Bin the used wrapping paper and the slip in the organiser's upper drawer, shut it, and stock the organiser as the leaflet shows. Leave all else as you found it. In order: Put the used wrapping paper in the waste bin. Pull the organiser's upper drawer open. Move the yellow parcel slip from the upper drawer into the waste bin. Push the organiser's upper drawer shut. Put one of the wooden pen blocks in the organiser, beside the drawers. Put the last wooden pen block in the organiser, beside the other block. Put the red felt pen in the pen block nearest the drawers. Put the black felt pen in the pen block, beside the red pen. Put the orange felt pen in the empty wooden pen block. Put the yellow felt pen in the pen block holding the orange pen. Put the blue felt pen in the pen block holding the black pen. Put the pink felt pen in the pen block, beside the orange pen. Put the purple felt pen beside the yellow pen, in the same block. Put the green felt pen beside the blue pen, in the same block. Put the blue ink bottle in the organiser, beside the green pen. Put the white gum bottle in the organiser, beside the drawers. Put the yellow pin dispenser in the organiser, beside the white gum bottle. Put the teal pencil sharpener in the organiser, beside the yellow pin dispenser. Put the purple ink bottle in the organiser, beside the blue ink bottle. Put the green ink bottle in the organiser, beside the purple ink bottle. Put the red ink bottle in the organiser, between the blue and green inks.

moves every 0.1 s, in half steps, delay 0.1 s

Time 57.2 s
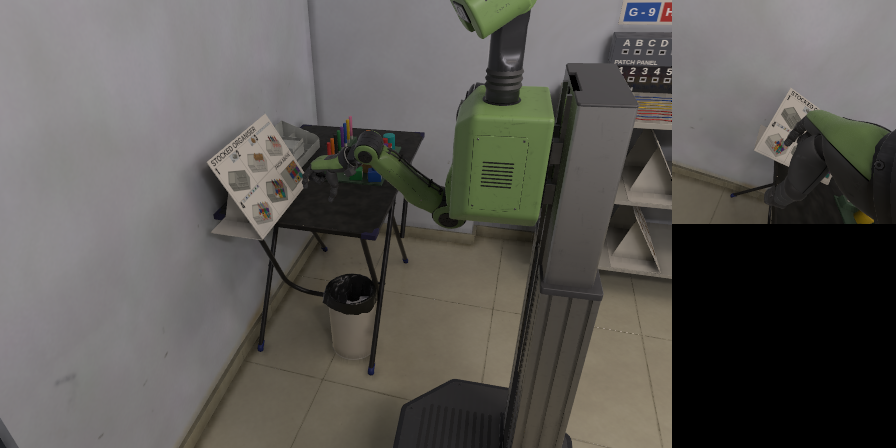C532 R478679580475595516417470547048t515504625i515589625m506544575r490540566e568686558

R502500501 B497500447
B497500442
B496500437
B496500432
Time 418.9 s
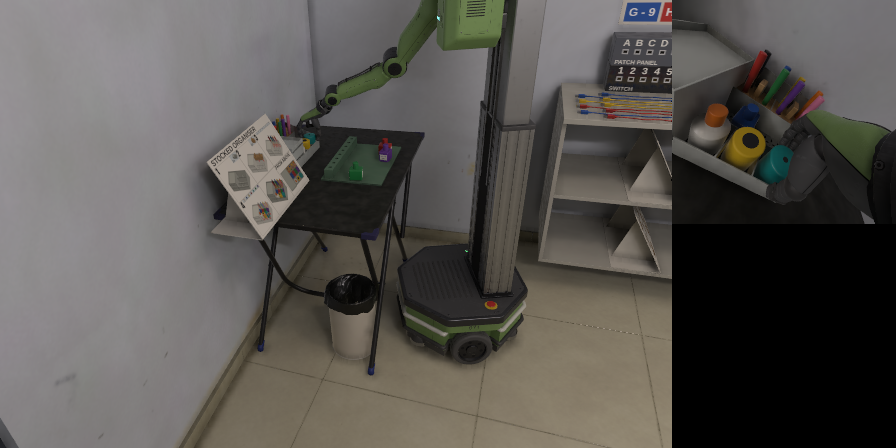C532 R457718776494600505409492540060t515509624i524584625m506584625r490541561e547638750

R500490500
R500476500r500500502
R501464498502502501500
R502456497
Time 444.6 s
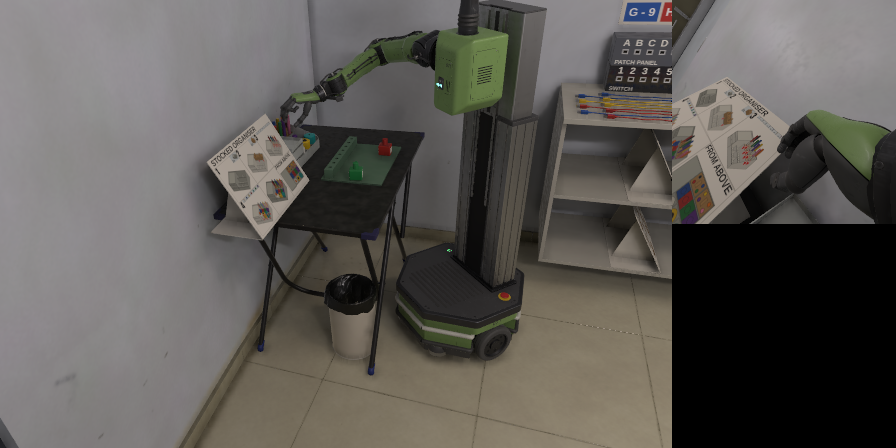C532 R447677714449582476424443468031t515524625i523570625m507570625r490540565e537637789

R508502486508464499500
R510500490508464499500
R511498491511462498500
R516498492510462497500
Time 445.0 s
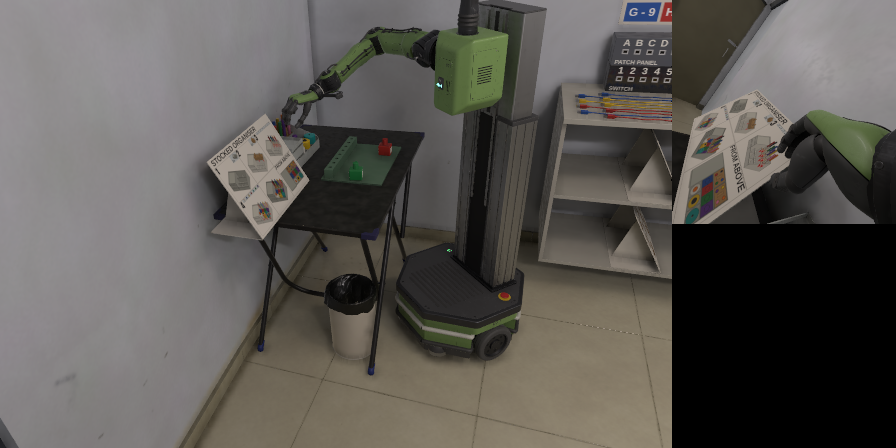C532 R449677711457585469436447445031t515524625i523570625m507570625r490540565e534626789

R517496493511462495500
R519494494511462495500
R522492493511464495500
R525492493511464495500
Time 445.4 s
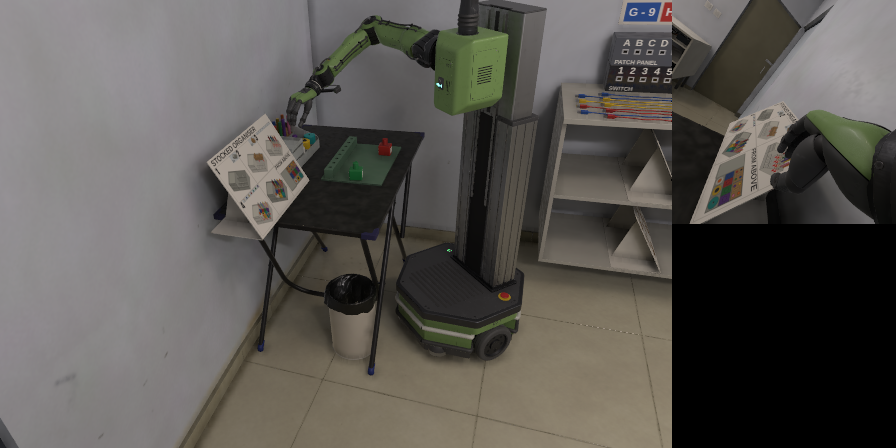C532 R453676709469588465452453425031t515524625i523570625m507570625r490540565e529615787

R527488492512464494500
R529486494512462494500
R532486493512462494500
R536486491512464494500
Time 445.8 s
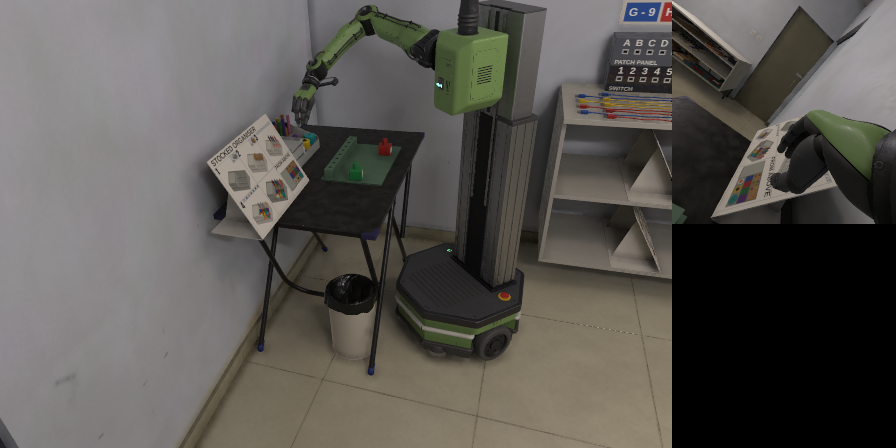C532 R459674708481592466473462412031t515524625i523570625m507570625r490540565e525605782

R537486489512464494500
R540486489509464494500
R544486487509464494500
R546488486510462493500
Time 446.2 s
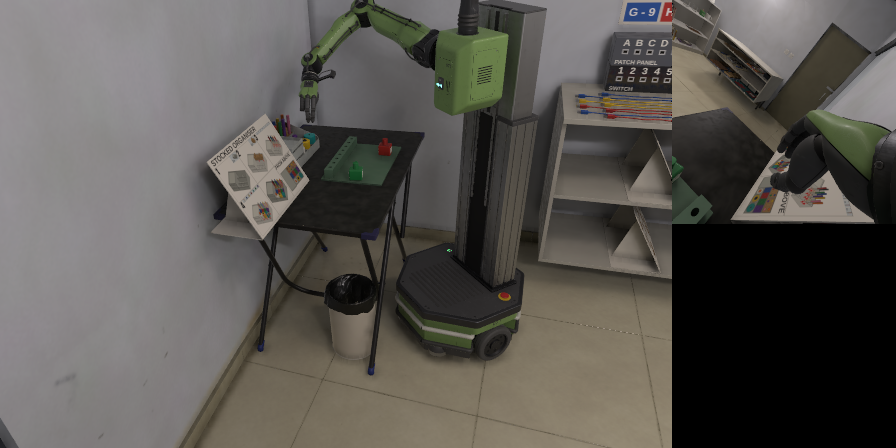C532 R468672706494595470496469405031t515524625i523570625m507570625r490540565e521596777

R549488486510462493500
R550488484510462493500
R553490484509462494500
R558492484507462493500
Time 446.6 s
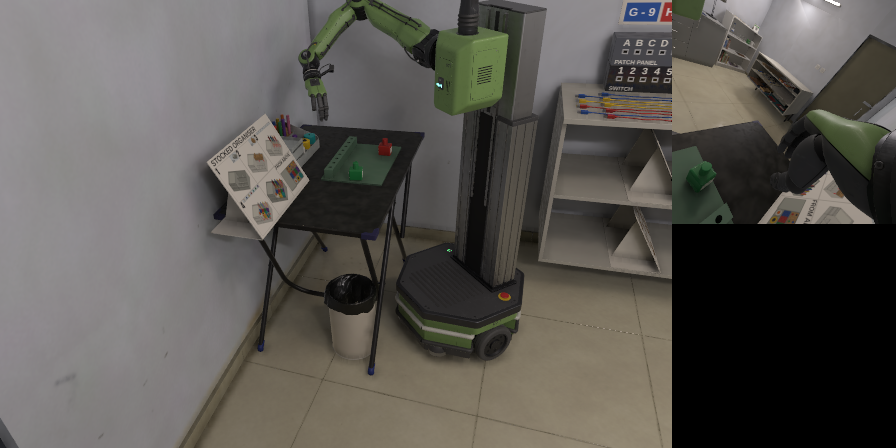C532 R478669703506597477521476405031t515524625i523570625m507570625r490540565e517588769

R563492483509464491500
R566494483507464490500
R568496484506464492500
R568498487503464492500
